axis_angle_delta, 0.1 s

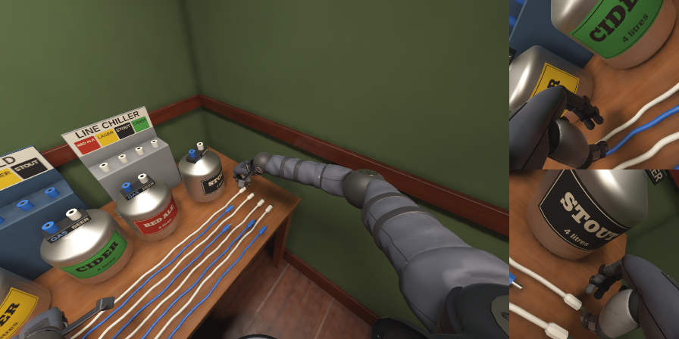R 701 -133 71, 13 -10 -99, 82 57 5, 24, tips 15 27 124, 24 66 125, 6 66 125, -10 40 66, -21 39 60. L 319 408 70, -8 24 -97, -80 -59 -8, 23, tips 15 -28 124, 24 -66 126, 7 -66 125, -10 -40 66, -21 -39 60. Base. Camera 130 -22 683, 71 -20 -68, -27 -96 0

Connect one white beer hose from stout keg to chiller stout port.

right position: 0.0 0.0 0.0; gripper: 2.4; thumb: 0.0 -0.1 0.0; index: 0.0 0.0 0.0; middle: 0.0 0.0 0.0; ring: 0.0 0.0 0.0; little: 0.0 0.0 0.0
left position: -0.5 0.7 0.0; rotation: -0.56 -0.31 0.77 0.1; gripper: 2.3; thumb: 0.0 0.1 0.0; ring: 0.0 0.0 0.0; little: 0.0 0.0 0.0
base: 0.0 0.0 0.0
